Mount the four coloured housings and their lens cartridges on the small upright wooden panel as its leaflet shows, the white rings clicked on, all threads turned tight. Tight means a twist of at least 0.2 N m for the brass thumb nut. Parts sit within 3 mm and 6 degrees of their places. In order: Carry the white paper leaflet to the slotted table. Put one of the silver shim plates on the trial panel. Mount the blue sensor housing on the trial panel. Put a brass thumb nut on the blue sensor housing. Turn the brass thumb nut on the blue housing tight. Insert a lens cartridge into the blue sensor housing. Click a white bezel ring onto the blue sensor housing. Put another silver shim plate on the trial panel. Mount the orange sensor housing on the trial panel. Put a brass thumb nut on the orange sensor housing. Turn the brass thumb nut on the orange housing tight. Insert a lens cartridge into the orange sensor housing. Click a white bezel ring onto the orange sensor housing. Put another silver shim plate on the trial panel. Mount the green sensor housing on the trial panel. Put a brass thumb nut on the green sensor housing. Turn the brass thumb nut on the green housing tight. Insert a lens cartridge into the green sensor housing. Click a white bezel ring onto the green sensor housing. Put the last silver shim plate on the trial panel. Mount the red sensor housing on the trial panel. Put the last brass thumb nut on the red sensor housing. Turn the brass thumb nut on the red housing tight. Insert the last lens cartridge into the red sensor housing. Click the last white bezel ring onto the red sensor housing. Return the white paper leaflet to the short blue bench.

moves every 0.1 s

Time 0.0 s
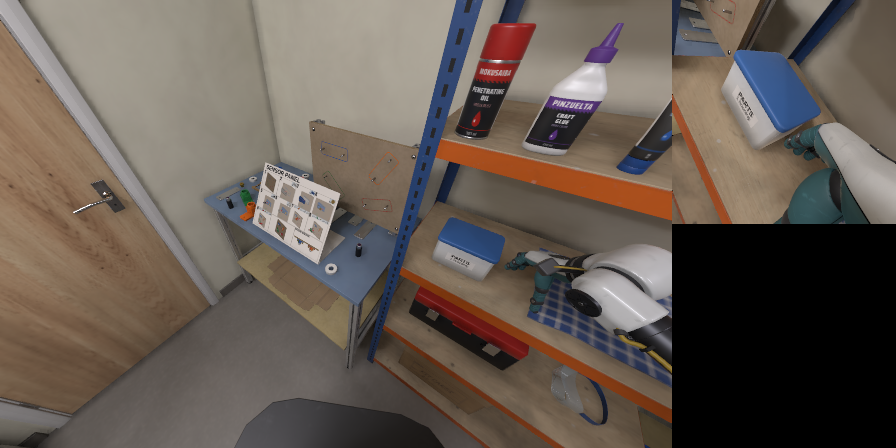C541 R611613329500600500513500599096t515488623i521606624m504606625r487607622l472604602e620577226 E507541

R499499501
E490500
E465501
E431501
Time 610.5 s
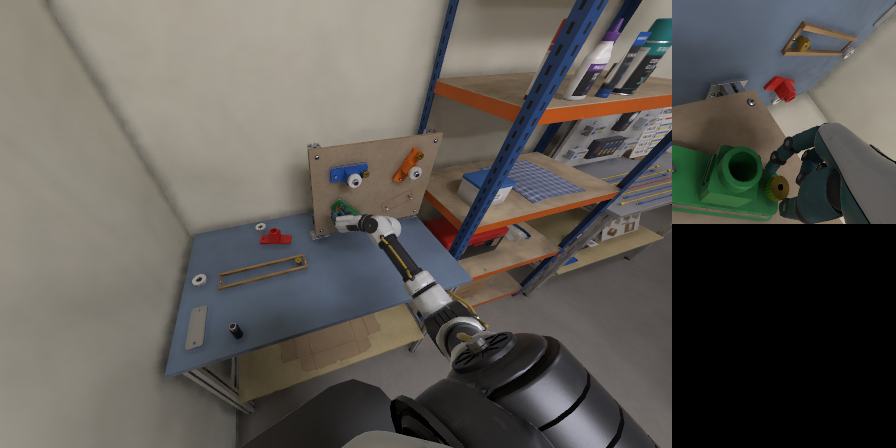C542 R501627417470500595415546474004t499532625i531559625m506544574r491541566l479540559e559614300 E470542

Rt507507500i495492499
Rt507505500i496496499
Rt507504500
Rt507503499i495497498
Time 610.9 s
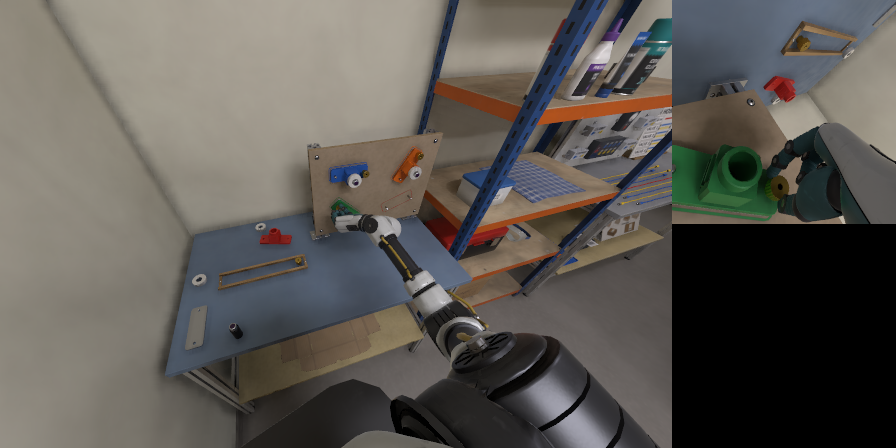C542 R501627417470500595415546474002t502533625i528557625m506544574r491541566l479540559e559614300 E470542

Rt509503499i495498498
Rt510503499i493498498
Rt511504499i493497498
Rt511505498i493496498
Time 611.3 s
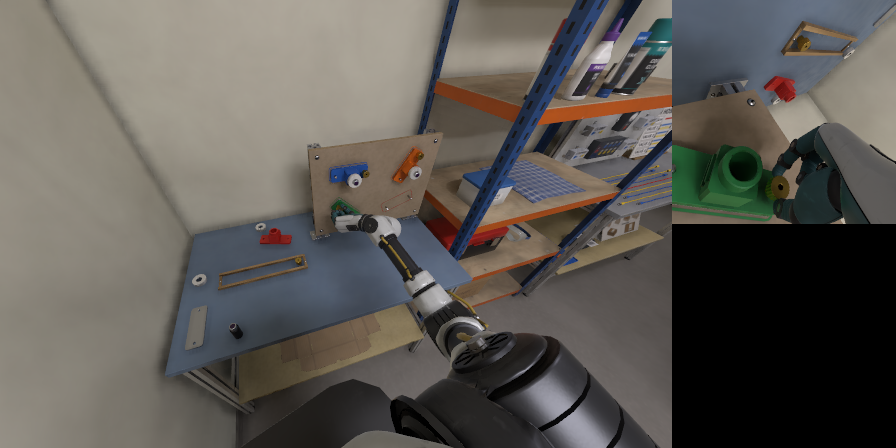C542 R501627417470500595415546473009t507529625i521561625m506544574r491541566l479540559e559614300 E470542

Rt510506498
Rt508507498
Rt504499500i499502500
Rt502496500i498505500
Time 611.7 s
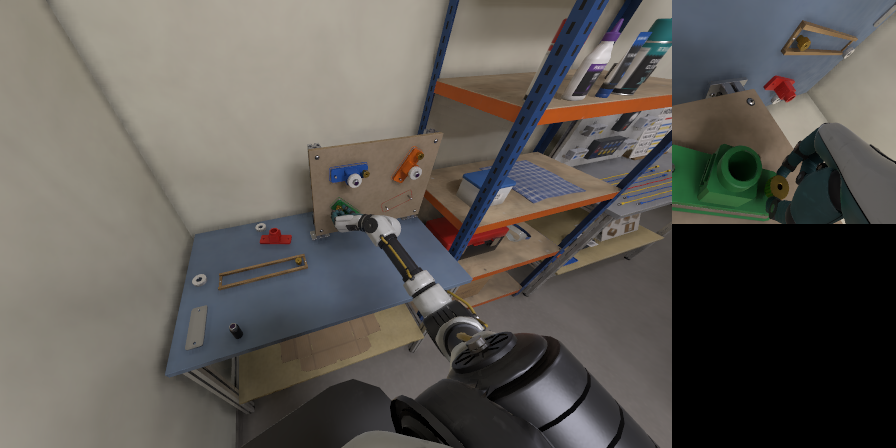C542 R501627417470500595415546474011t515527625i516563625m506544574r491541566l479540559e559614301 E470542

Rt501496500i499505500
Rt495498500i505503500
Rt488502500i512499500
Rt484507500i515494500
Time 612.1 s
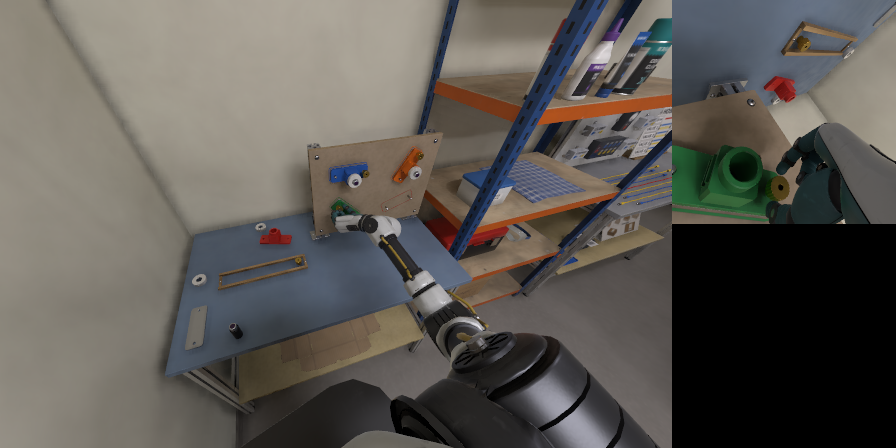C542 R501627417470500595415546473016t510524625i521567625m506544574r491541566l479540559e559614300 E470542

Rt488509500i511492500
Rt496508500i504492500
Rt503508500i497492499
Rt506508499i494492498
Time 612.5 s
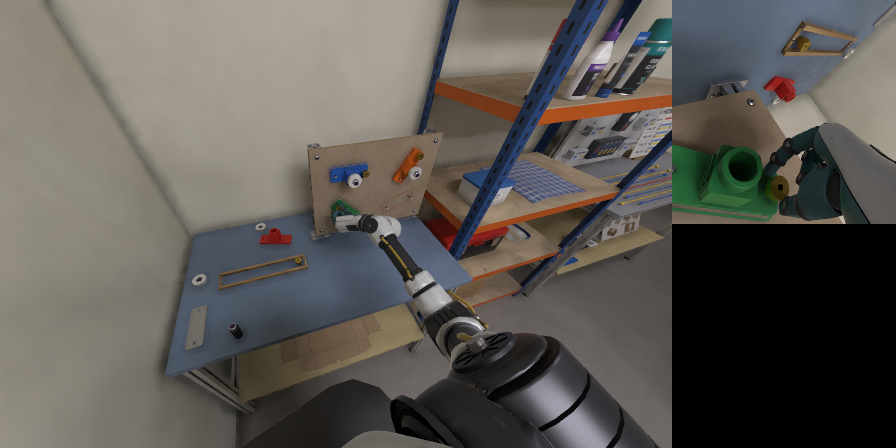C542 R501627417470500595415546474002t500533625i530557625m506544574r491541566l479540559e559614300 E470542

Rt507505500
Ri496496499
Rt507503500i496497499
Rt508503499i495498498
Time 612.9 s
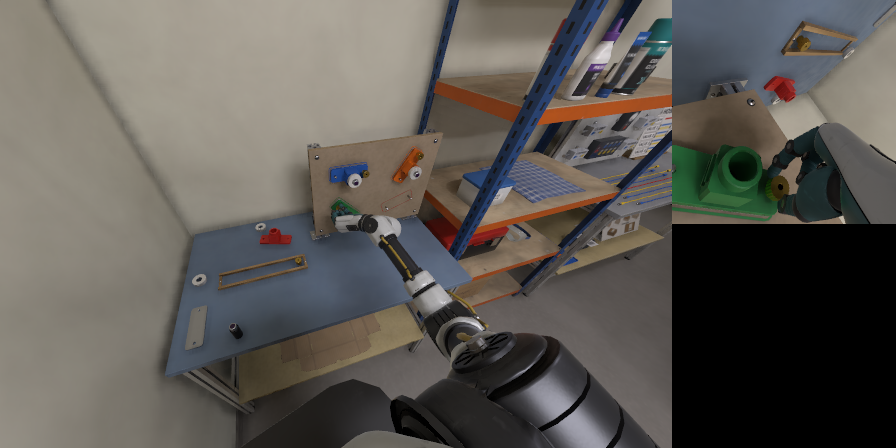C542 R501627417470500595415546474003t502533625i527557625m506544574r491541566l479540559e559614300 E470542

Rt510503499i494498498
Rt511504499i494497498
Rt511505498i494496498
Rt510506498i494495498
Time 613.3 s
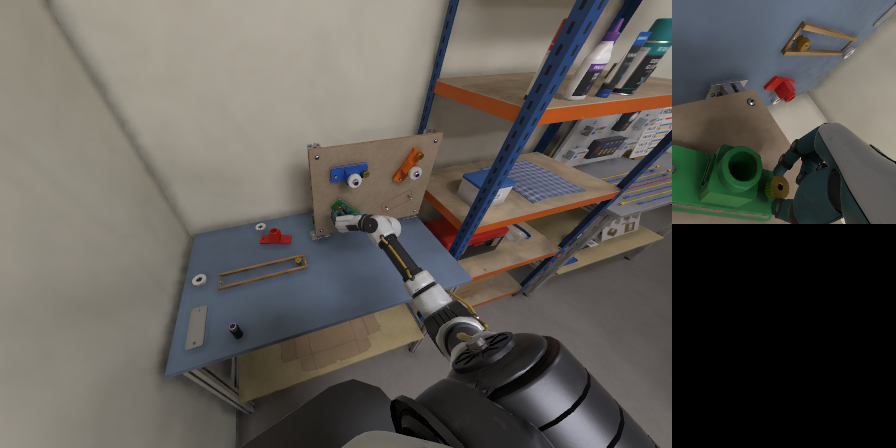C542 R501627417470500595415546474009t509528625i520562625m506544574r491541566l479540559e559614300 E470542

Rt508507498
Rt505500500i498501500
Rt503497500i499504500
Rt502496500i499505500
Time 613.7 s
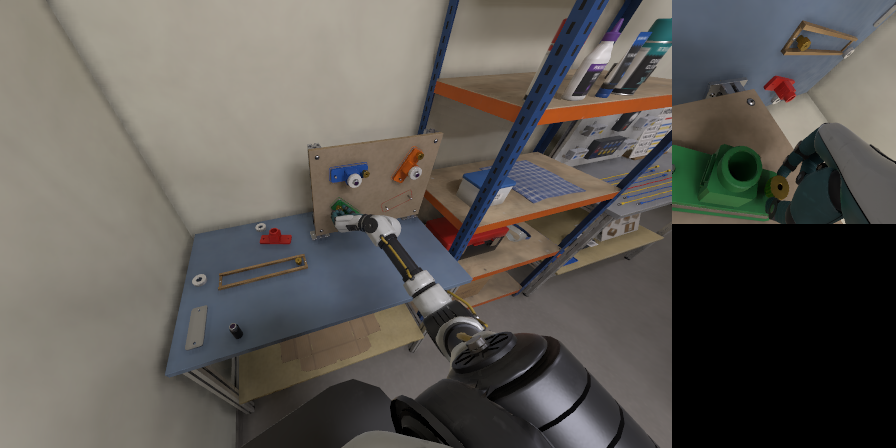C542 R501627417470500595415546473013t515526625i515564625m506544574r491541566l479540559e559614300 E470542

Rt497497500i502504500
Rt490500500i509501500
Rt485505500i514496500
Rt486508500i514492500
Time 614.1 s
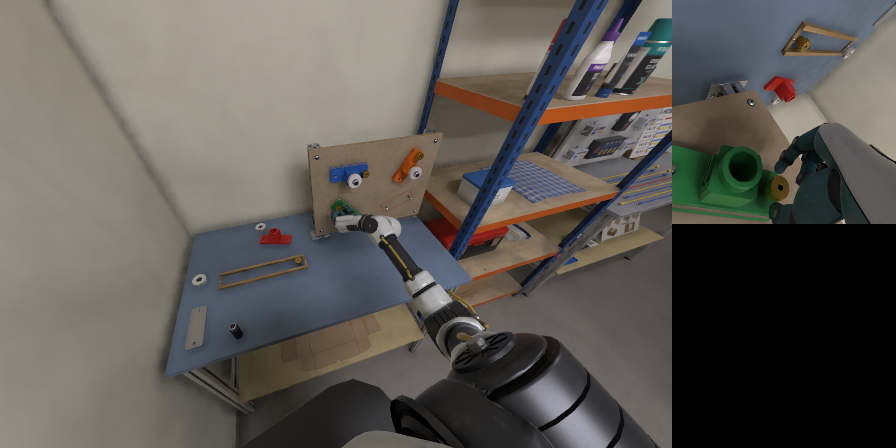C542 R501627417470500595415546473015t506525625i524566625m506544574r491541566l479540559e559614300 E470542

Rt493509500i507492500
Rt501509499i500492499
Rt506509499i495492498
Rt507507499i495493498
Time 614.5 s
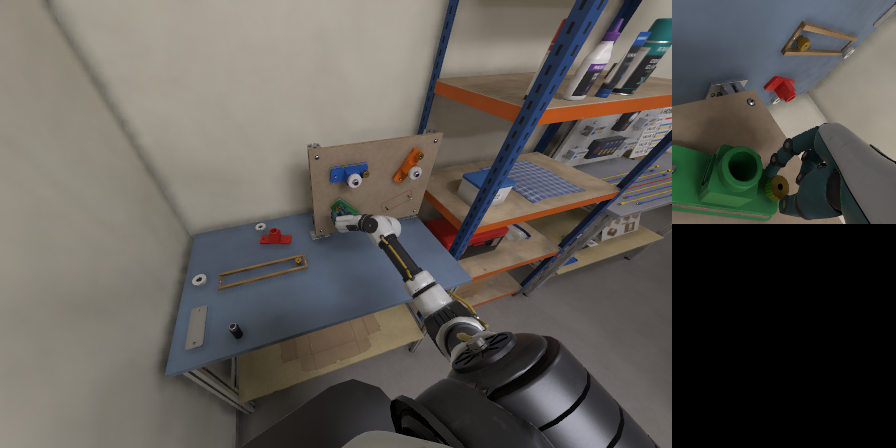C542 R501627417470500595415546474001t500534625i530556625m506544574r491541566l479540559e559614300 E470542

Rt507504500i496496499
Rt507503500i496497499
Rt508503500i495497499
Rt509503499i494498498
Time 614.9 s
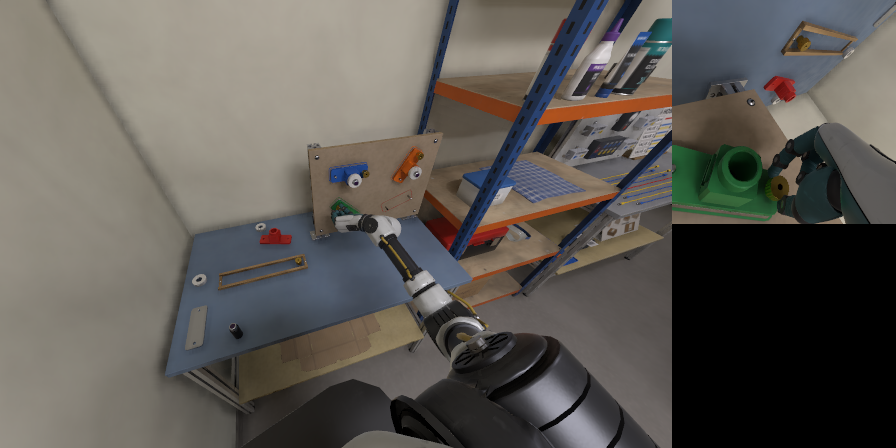C542 R501627417470500595415546473003t502532625i526558625m506544574r491541566l479540559e559614300 E470542

Rt511503499i494498498
Rt511504498i493497498
Rt511506498i494496498
Rt509507498
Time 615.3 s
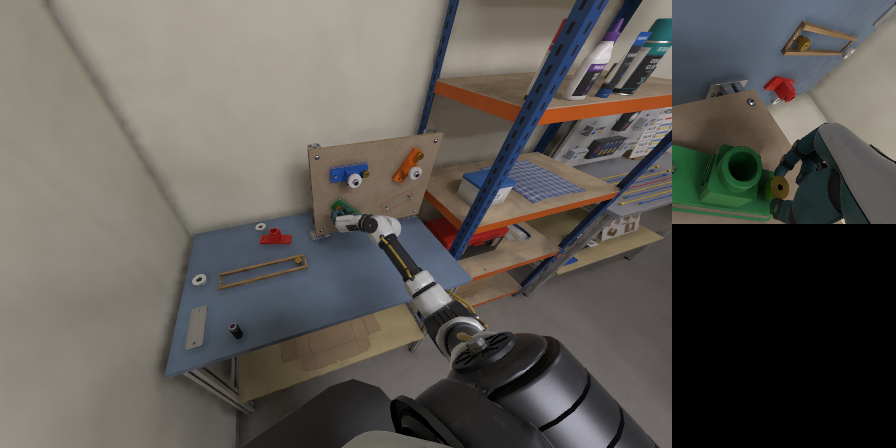C542 R501627417470500595415546474010t511528625i518562625m506544574r491541566l479540559e559614300 E470542

Ri498494499
Rt503498500i498503500
Rt503496500i499505500
Rt500496500i500505500
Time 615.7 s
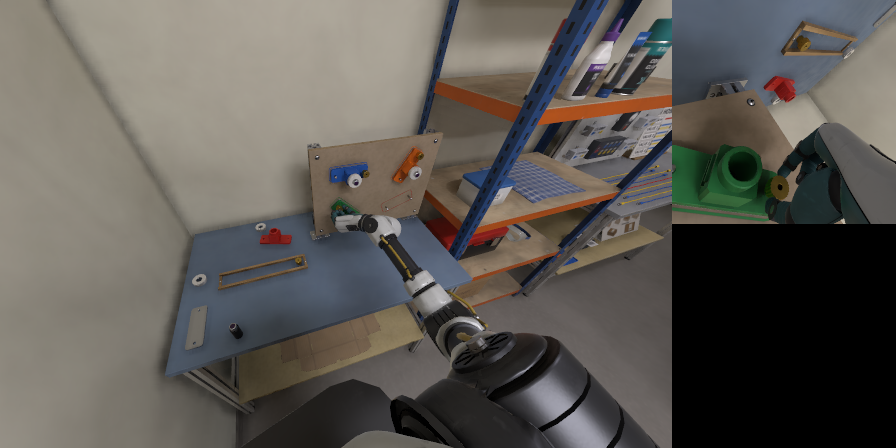C542 R501627417470500595415546473014t515525625i515565625m506544574r491541566l479540559e559614301 E470542

Rt493499500i506502500
Rt486503500i512498500
Rt485507500i515493500
R499498499t490508500i510492500
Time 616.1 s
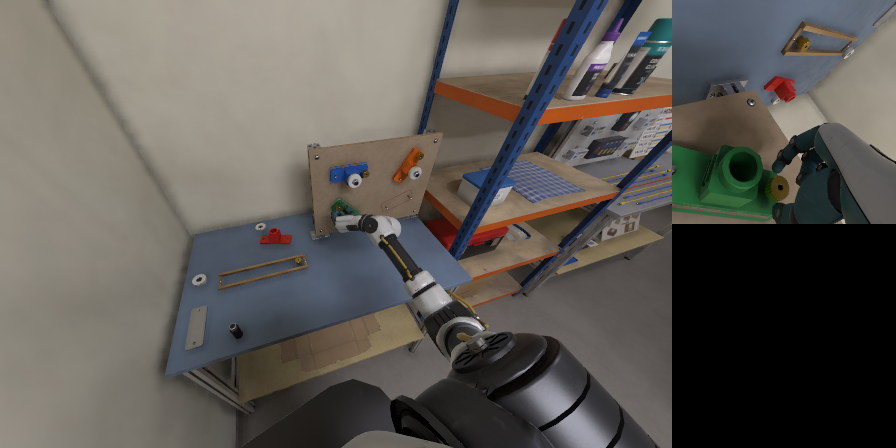C542 R501627417470500595415546473014t505525625i525566625m506544574r491541566l479540559e559614300 E470542

Rt498508500i503492500
Rt504509500i497492499
Rt506508499i494492498
Rt507505500i496496499
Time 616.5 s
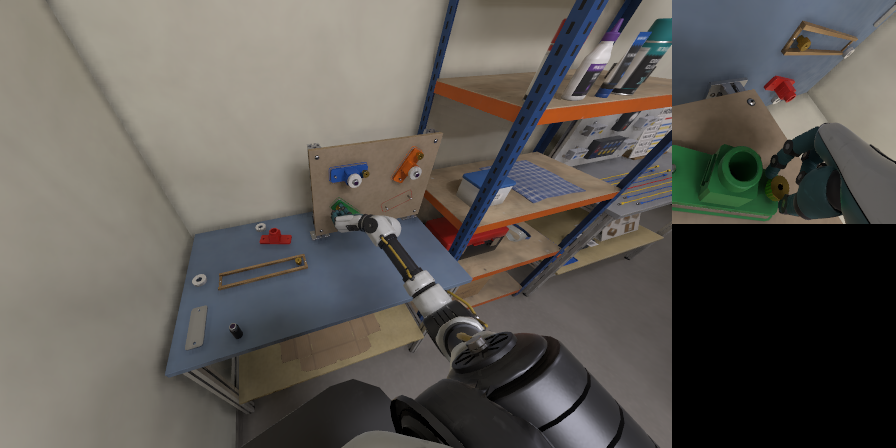C542 R501627417470500595415546474001t501534625i529556625m506544574r491541566l479540559e559614301 E470542

Ri496497499
R499498499t508503499i496497498
Rt509503499i495498498
Rt510503499i494498498
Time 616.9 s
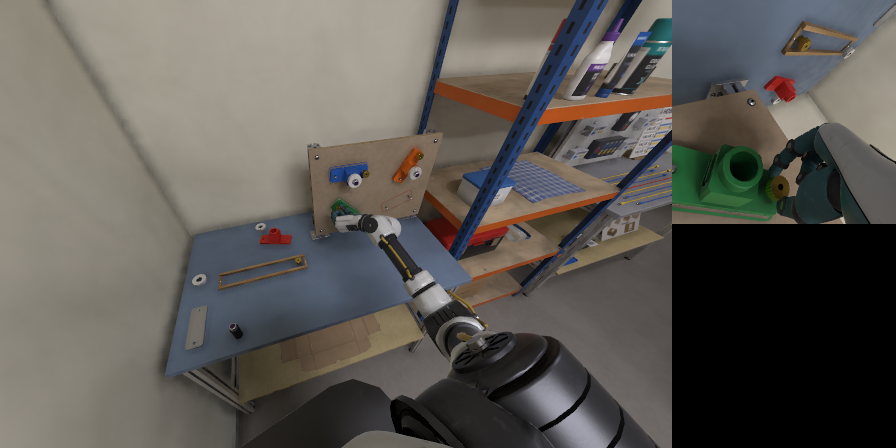C542 R501627417470500595415546474005t503531625i526559625m506544574r491541566l479540559e559614301 E470542

Rt511504499i493497498
Rt511505498i493496498
Rt510506498i495495498
Rt508507498
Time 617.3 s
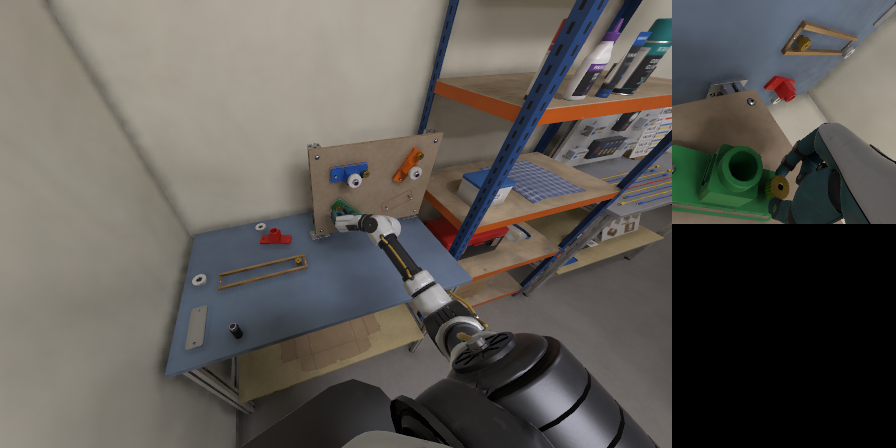C542 R501627417470500595415546474010t512528625i517562625m506544574r491541566l479540559e559614301 E470542

Rt504500500i498502500
Rt503497500i499505500
Rt501496500i499505500
Rt496497500i504503500
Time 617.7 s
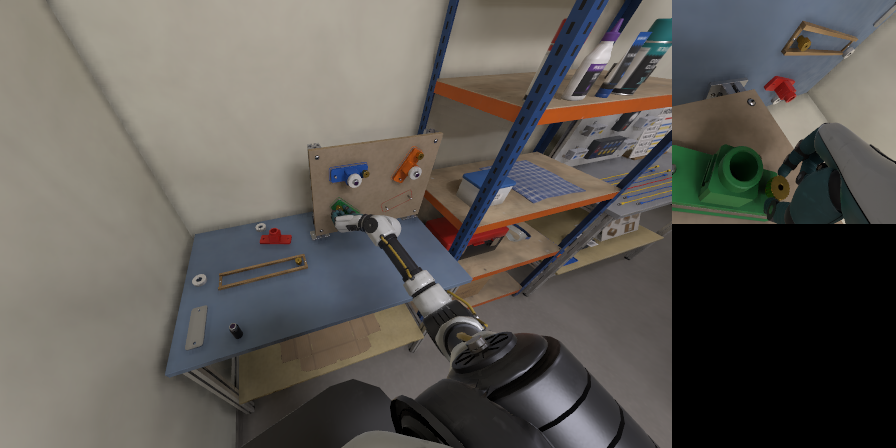C542 R501627417470500595415546473015t516525625i515566625m506544574r491541566l479540559e559614301 E470542

Rt488501500i510499500
Rt484506500i514495500
Rt486508500i512493500
Rt495508500i506493500
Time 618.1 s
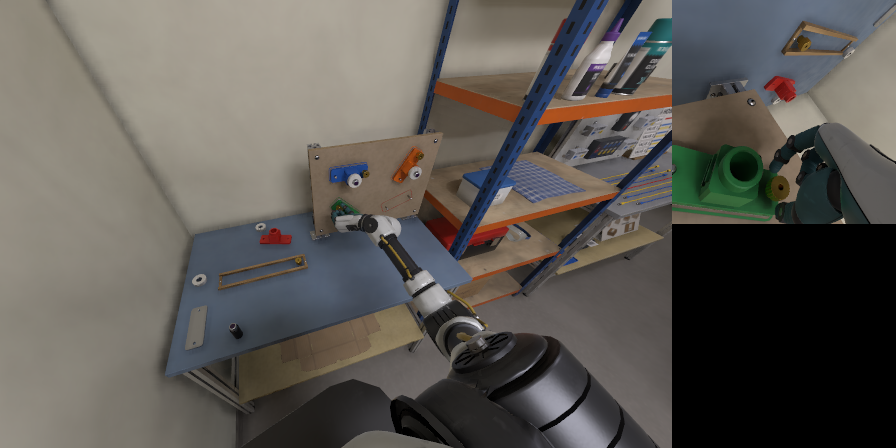C542 R501627417470500595415546474010t500528625i530563625m506544574r491541566l479540559e559614301 E470542

Rt502509499i499492499
Rt507509499i495492498
Rt507505500i495494499
Ri496496499
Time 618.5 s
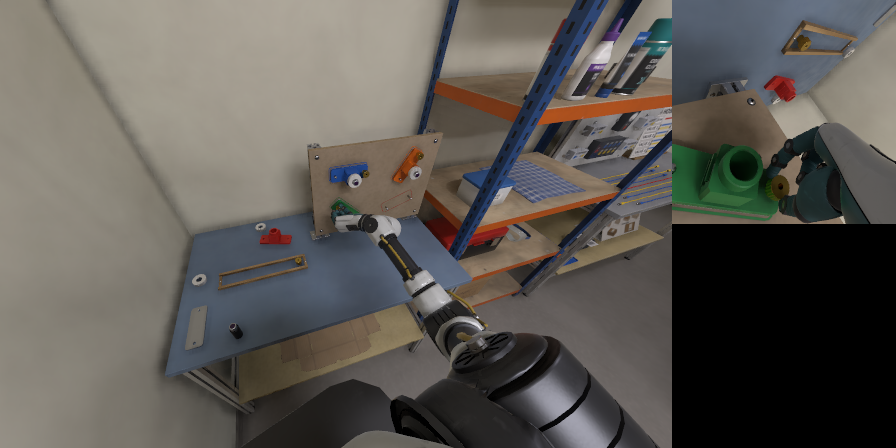C542 R501627417470500595415546474001t501534625i529557625m506544574r491541566l479540559e559614301 E470542

Rt507503500i496497499
Rt508503499i495498498
Rt510503499i495498498
Rt511504499i494497498
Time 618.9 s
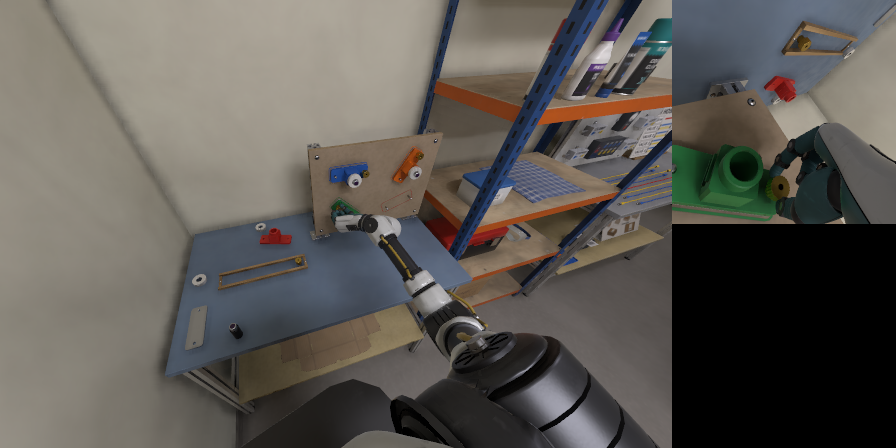C542 R501627417470500595415546474006t504531625i524560625m506544574r491541566l479540559e559614301 E470542

Rt511505498i494496498
Rt510506498i493496498
Rt509507498
Rt505500500i497501500
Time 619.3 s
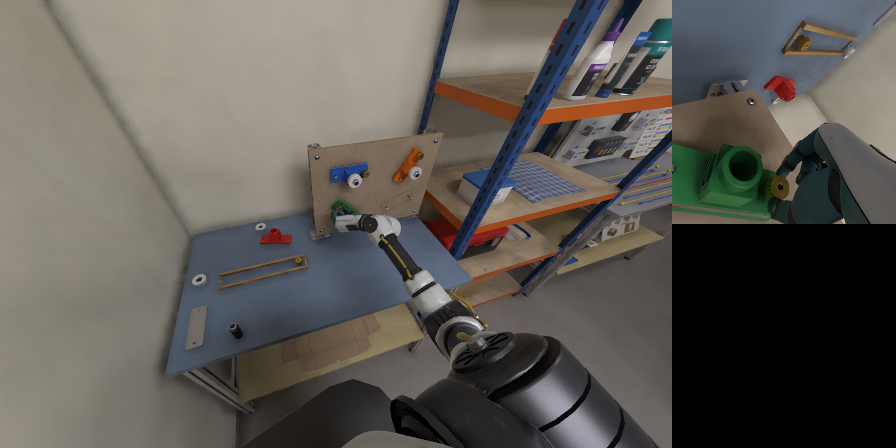C542 R501627417470500595415546474010t513528625i516562625m506544574r491541566l479540559e559614301 E470542

Rt503498500i499503500
Rt502496500i499505500
Rt499497500i502504500
Rt492499500i508502500
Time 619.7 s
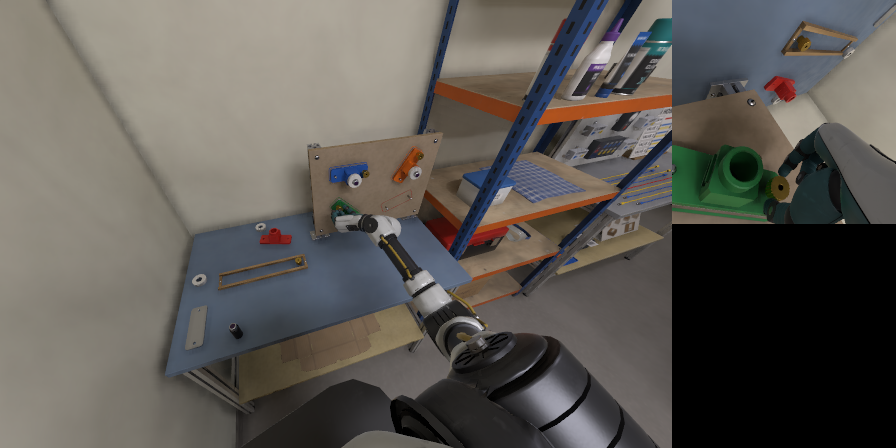C542 R501627417470500595415546473015t516524625i515566625m506544574r491541566l479540559e559614301 E470542

Rt485504500i513497500
Rt485508500i514493500
Rt491509500i509492500
Rt499508499i501492499
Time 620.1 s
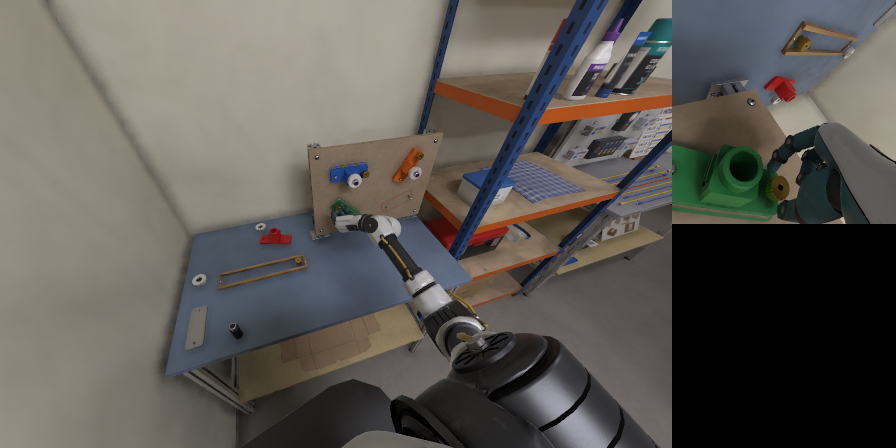C542 R501627417470500595415546474008t499530625i532561625m506544574r491541566l479540559e559614301 E470542

Rt505508499i496492498
Rt506508499i494492498
Rt507504500i496496499
Ri496497499
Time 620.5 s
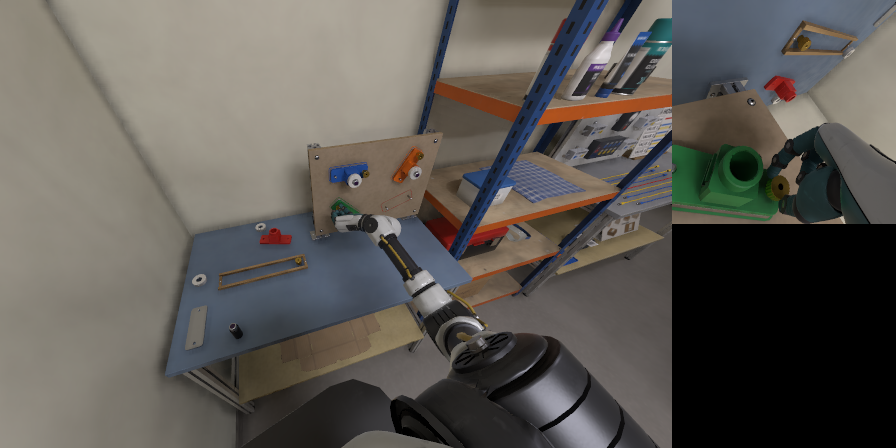C542 R501627417470500595415546474001t501534625i528556625m506544574r491541566l479540559e559614301 E470542

Rt508503500i496497499
Rt509503499i495498498
Rt511503499i494498498
Rt511504498i493497498
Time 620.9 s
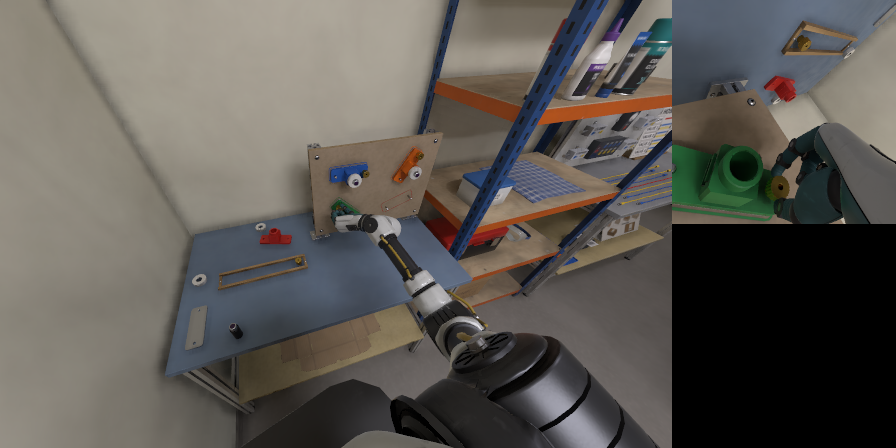C542 R501627417470500595415546474008t507530625i522561625m506544574r491541566l479540559e559614301 E470542

Rt510505499i493496499
Rt509506499i495495499
Rt508507499
Rt504499500i499502500
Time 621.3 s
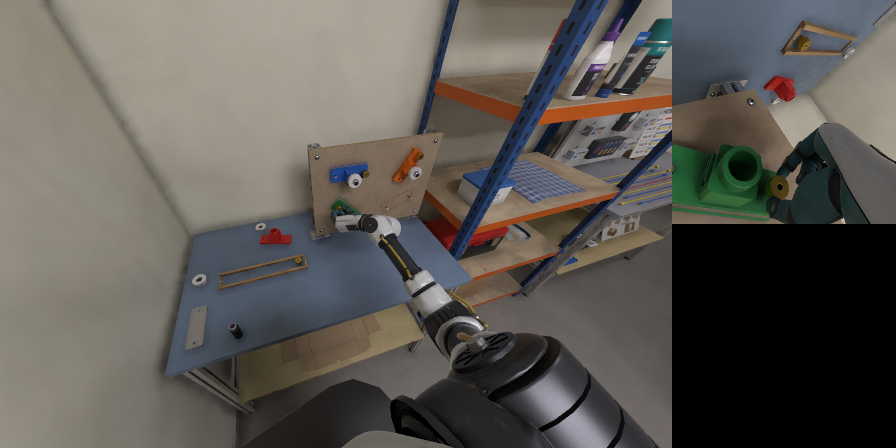C542 R501627417470500595415546473011t514527625i516563625m506544574r491541566l479540559e559614301 E470542

Rt503496500i499505500
Rt501496500
Rt495498500i505503500
Rt487502500i511499500
